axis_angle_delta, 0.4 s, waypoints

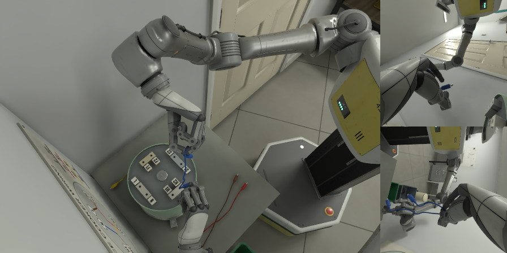R 661 69 1242, 21 78 -59, -97 26 0, 0, tips 19 47 123, 20 58 125, 7 48 68, -11 46 61. L 669 94 1026, 18 -96 -21, 54 27 -79, 15, tips 16 -28 122, 18 -72 124, 7 -47 80, -11 -43 72. Base. Camera 682 291 1820, -7 -44 -90, -98 21 -2

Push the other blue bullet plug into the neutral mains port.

right position: 0.0 0.0 0.0; thumb: 0.1 0.7 -0.3; index: 0.1 -0.9 -0.5; middle: 0.0 0.0 0.0; ring: 0.0 0.0 0.0
left position: 0.2 -0.7 0.0; gripper: 0.6; thumb: 0.1 -0.6 0.0; index: 0.1 0.8 0.0; middle: 0.0 0.0 0.0; ring: 0.0 0.0 -0.1
base: 0.0 0.0 0.0
